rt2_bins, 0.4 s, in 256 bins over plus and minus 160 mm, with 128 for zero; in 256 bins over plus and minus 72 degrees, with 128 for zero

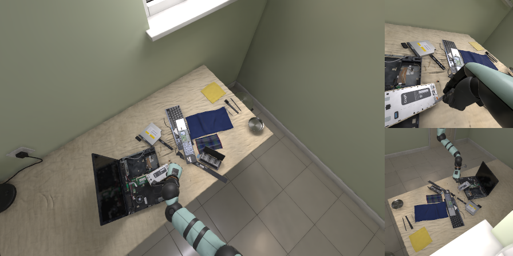R 402 12 863, 11 21 -97, 64 -76 -9, 0, tips 15 38 124, 21 53 125, 5 51 123, -12 43 55, -28 40 51. Base. Camera 246 -34 1777, 31 -22 -93, -59 -81 0

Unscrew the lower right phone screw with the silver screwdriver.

0 128 127 127 128 122 149 255 128 131 127 128 127 127 128 127 128 128 128 128 128 128 128 128 128 128
